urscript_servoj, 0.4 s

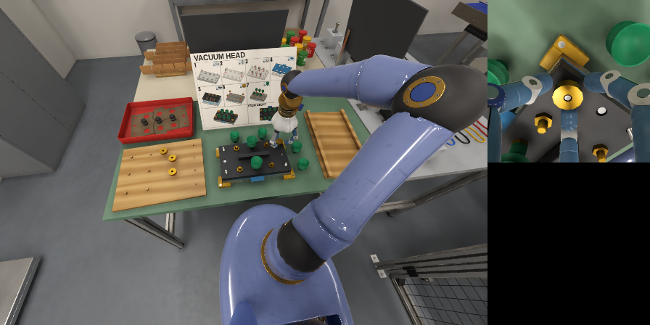R joints 63 32 67 114 -36 57 -166, 454 -72 62, 0 -1 -100, -99 -14 0, 35, tips 0 -26 146, 22 12 146, -22 13 146. Torso joints 446. Base. Head -9 57. Camera 9 141 636, 53 -8 -84, -15 -99 0
servoj([1.1010, 0.5659, 1.1715, 1.9970, -0.6366, 1.0032, -2.9010])
rq_move(191)
set_thumb([0.000, -0.026, 0.146])
set_index([0.022, 0.012, 0.146])
set_middle([-0.022, 0.013, 0.146])
set_torso([0.446])
set_base([0.000, 0.000, 0.0000])
set_head([-0.1496, 1.0013])

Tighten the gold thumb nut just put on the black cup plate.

servoj([1.0998, 0.5645, 1.1701, 1.9968, -0.6345, 1.0027, -2.8962])
rq_move(208)
set_thumb([0.000, -0.022, 0.146])
set_index([0.018, 0.010, 0.146])
set_middle([-0.018, 0.010, 0.146])
set_head([-0.1491, 0.9990])
